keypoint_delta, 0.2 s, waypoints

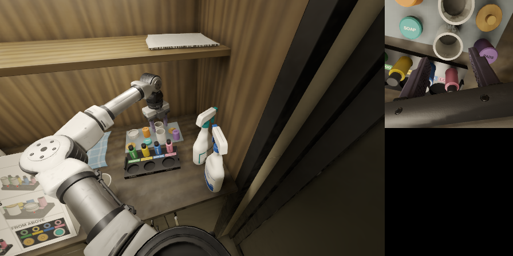R -159 457 520, 0 100 0, 73 0 68, 56. Base. Camera 648, 0 67 74, 100 0 0

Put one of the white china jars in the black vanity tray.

R498514504495500497502500503 B500500500
